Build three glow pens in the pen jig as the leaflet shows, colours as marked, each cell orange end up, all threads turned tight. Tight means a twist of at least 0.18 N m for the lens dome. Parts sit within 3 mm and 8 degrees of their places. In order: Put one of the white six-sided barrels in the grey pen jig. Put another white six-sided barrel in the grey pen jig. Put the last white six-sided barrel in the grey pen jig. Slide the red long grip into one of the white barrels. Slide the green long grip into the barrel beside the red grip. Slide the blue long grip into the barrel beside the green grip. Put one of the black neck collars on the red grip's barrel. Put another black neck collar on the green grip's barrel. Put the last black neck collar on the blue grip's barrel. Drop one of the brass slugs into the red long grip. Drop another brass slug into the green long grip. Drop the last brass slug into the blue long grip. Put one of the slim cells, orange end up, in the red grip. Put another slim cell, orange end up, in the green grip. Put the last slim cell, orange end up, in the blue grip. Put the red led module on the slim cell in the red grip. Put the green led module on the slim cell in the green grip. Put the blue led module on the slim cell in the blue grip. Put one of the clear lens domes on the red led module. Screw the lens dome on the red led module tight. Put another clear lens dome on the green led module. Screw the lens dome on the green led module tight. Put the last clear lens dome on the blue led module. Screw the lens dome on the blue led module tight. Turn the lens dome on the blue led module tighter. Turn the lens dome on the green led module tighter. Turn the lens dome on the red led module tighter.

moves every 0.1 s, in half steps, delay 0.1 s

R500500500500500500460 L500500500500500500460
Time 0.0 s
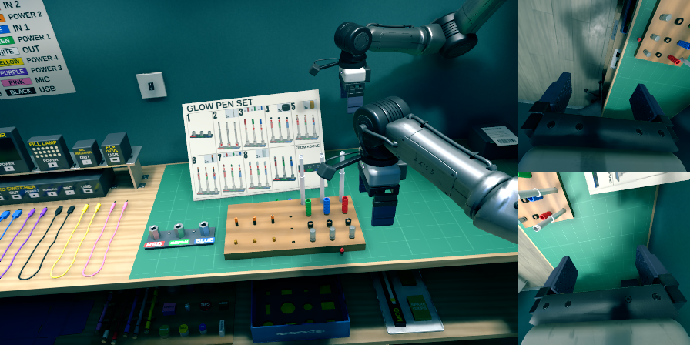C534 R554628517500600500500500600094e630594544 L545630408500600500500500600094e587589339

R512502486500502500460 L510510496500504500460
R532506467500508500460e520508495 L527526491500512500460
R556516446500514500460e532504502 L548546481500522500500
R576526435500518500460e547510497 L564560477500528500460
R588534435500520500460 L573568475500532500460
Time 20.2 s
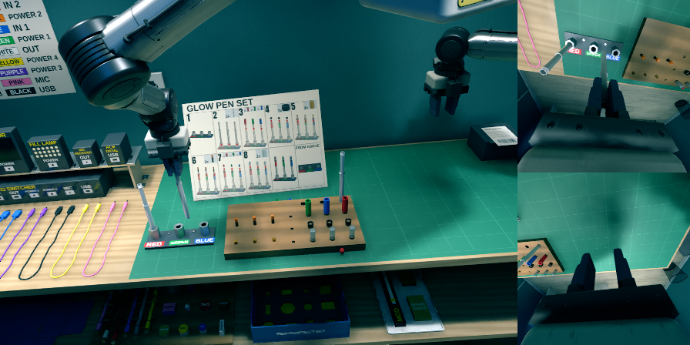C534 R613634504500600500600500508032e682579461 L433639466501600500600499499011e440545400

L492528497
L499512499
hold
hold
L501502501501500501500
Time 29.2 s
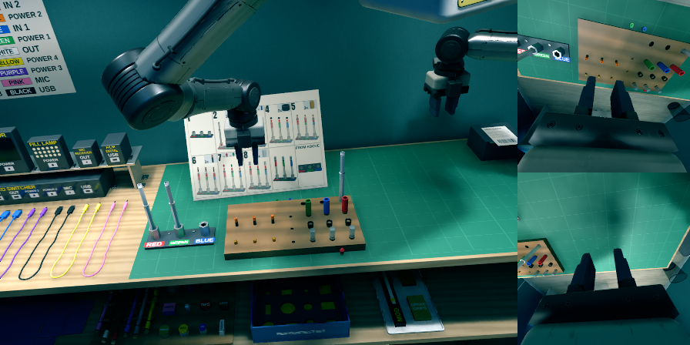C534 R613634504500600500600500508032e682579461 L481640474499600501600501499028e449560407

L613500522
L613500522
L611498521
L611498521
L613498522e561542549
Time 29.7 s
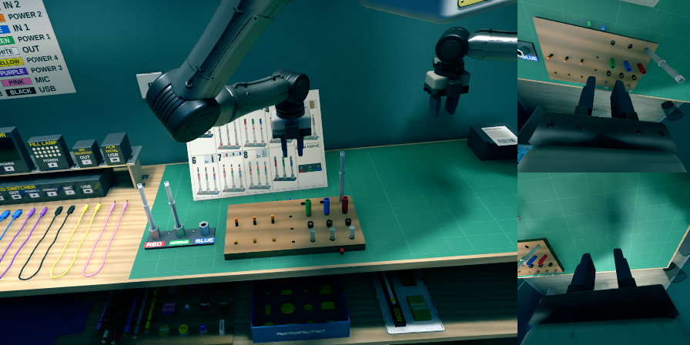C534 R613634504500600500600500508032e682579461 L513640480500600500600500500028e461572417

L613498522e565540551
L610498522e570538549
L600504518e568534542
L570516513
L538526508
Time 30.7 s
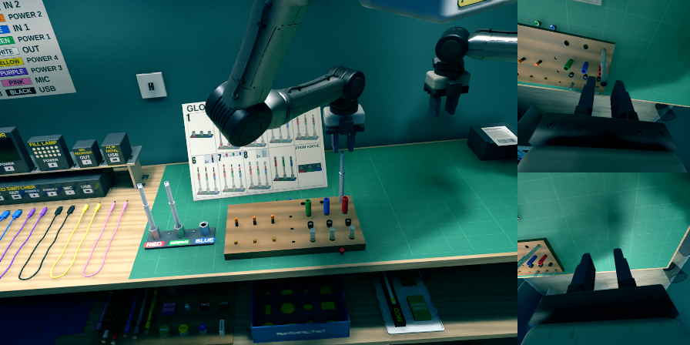C534 R613634504500600500600500508032e682579461 L543643485500600500600500499028e483585431

L500546500
L500554497
L501544499
L500528500
hold
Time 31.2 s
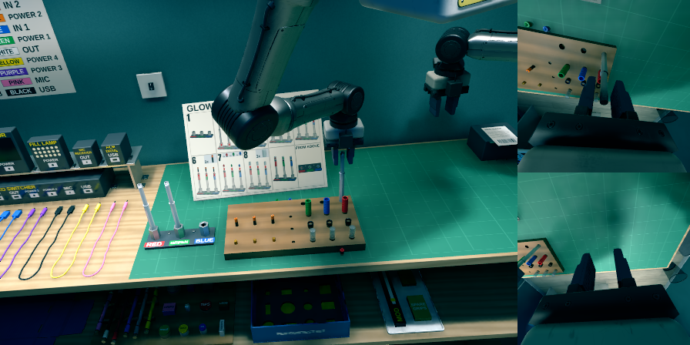C534 R613634504500600500600500508032e682579461 L543653485500600500600500499028e486586430

hold
hold
L500500500500500500481
hold
hold
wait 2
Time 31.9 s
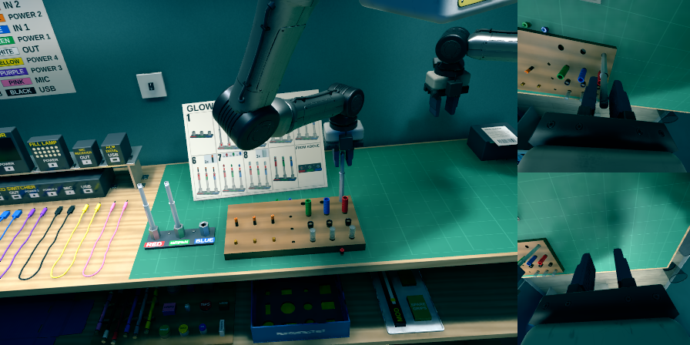C534 R613634504500600500600500508032e682579461 L543654485500600500600500499018e486586430

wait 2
L500500500500500500497
L500486500500500500497
L500462500
L479448501
L443450502e446474493
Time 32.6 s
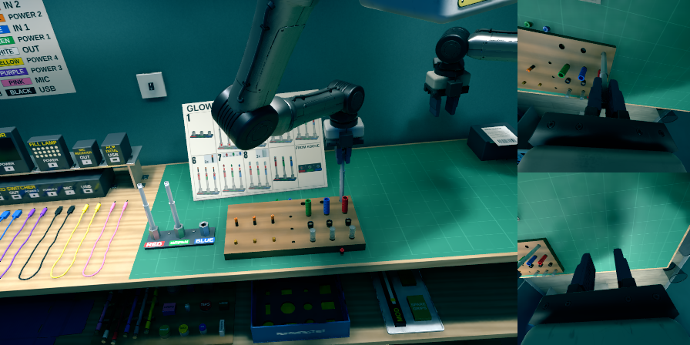C534 R613634504500600500600500508032e682579461 L543652485500600500600500499011e485586430

L411464502
L394476505
L391486502
L391488505
L390488503
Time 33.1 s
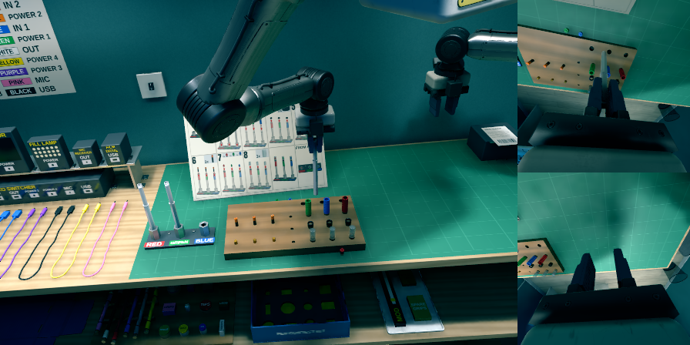C534 R613634504500600500600500508032e682579461 L522642486500600500600500499011e470578426

L390486503
L390488495
L390490489e448452469
L393494478
L396496467
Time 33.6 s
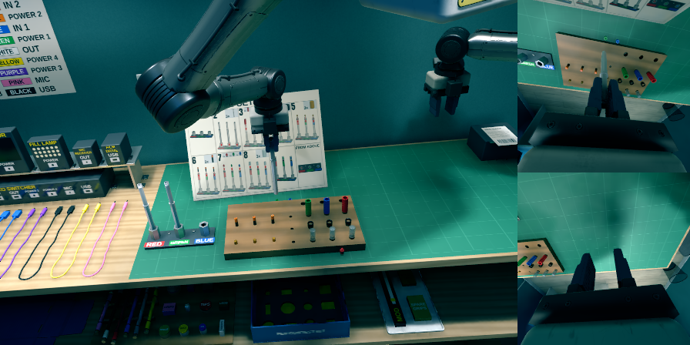C534 R613634504500600500600500508032e682579461 L497639486500600500600500499011e455567418

L399498456
L401500451
L401500451
L401500451
L402502450
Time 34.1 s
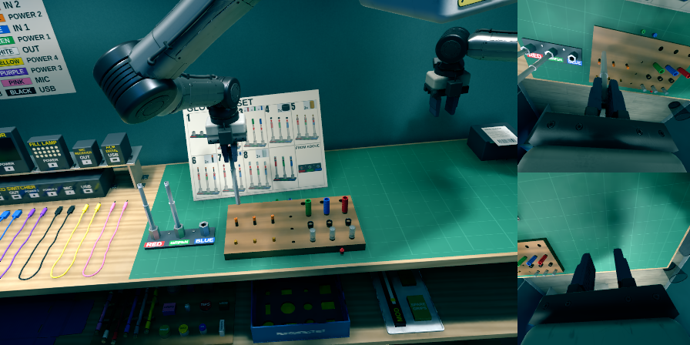C534 R613634504500600500600500508032e682579461 L467638476500600500600500499011e446555406

L403504451
L422512462
L452526476500498500500
L482530490
L497520497
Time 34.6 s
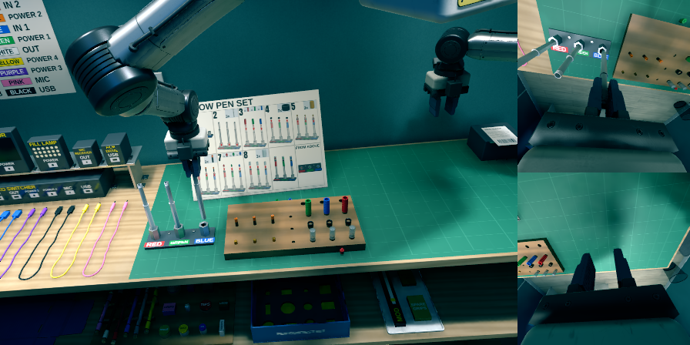C534 R613634504500600500600500508032e682579461 L446641466500600500600500500011e442549398

hold
hold
hold
L500500500
L499502499
L499506499
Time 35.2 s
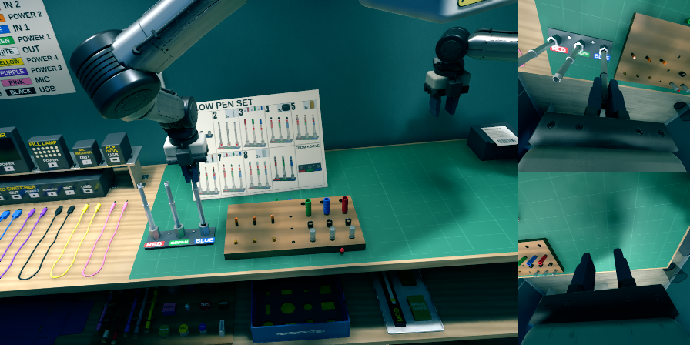C534 R613634504500600500600500508032e682579461 L446644466500600500600500500011e443550399

L500510500
L500512500
L500512500
L500512500
L500512500
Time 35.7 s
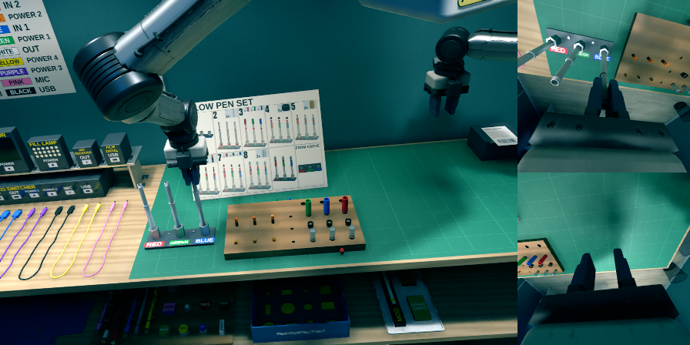C534 R613634504500600500600500508032e682579461 L445646465500600500600500500011e444551399

L500512500
L500512500
L500512500
L500510500
L500510500e500502508
